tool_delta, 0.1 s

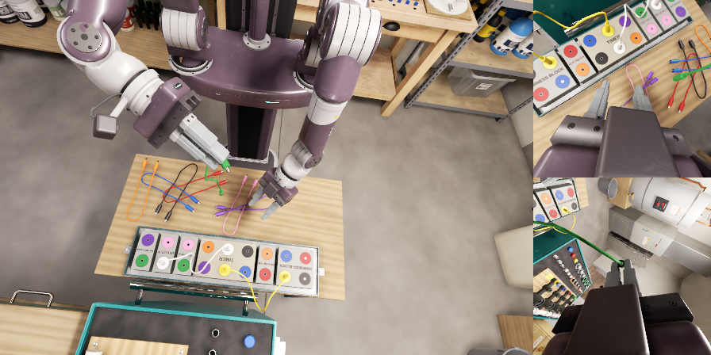R -41 382 209, 76 45 -47, 60 -75 25, 10. L 59 734 239, -46 79 -41, -67 0 75, 44. Base. Camera 873, 10 90 42, 99 -11 0

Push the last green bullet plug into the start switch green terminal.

R500500499500500500490 L500548501495492499500 B500500500
